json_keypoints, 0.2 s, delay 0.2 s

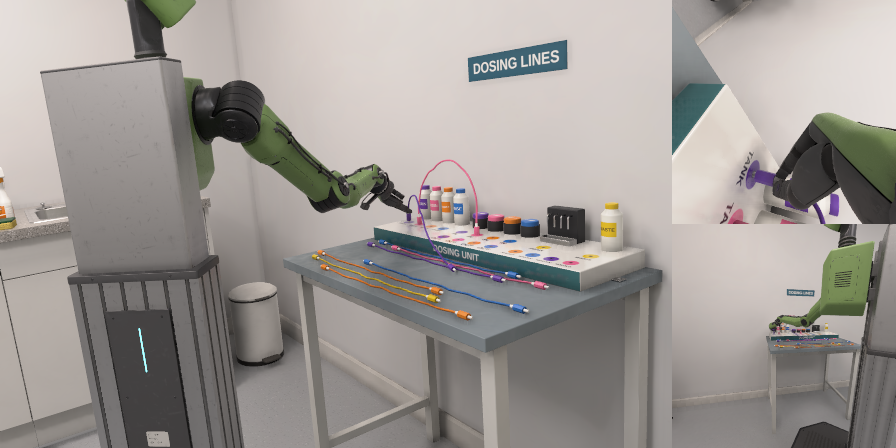R 718 -476 885, 27 -74 -62, 93 36 -2, 0, tips 14 38 124, 16 54 126, 6 44 68, -10 40 61. Base. Camera -1098 -558 1220, 97 17 -19, 15 -98 -9
{"arm": {"points": [685.2, -387.0, 959.5, 708.3, -479.3, 885.6, 727.0, -472.1, 885.3], "thumb": [14.1, 38.0, 123.7], "index": [16.3, 53.5, 125.6], "middle": [6.1, 43.5, 68.4], "ring": [-10.1, 40.0, 60.6]}, "base": [0.0, 0.0, 0.000]}

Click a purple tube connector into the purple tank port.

{"arm": {"points": [681.3, -388.5, 937.9, 703.3, -480.5, 863.3, 722.0, -473.3, 862.7], "thumb": [19.4, 69.6, 107.9], "index": [23.4, 21.1, 106.6], "middle": [6.1, 43.6, 64.5], "ring": [-10.2, 41.0, 58.2]}, "base": [-0.1, 0.0, 0.000]}
